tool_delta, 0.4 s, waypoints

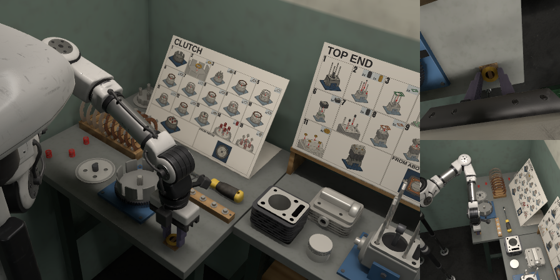R -35 820 717, 0 100 0, 79 0 -61, 32. Base. Camera 1643, 4 59 80, 100 -6 0

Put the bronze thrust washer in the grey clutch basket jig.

R502495481500500500468 B500500500
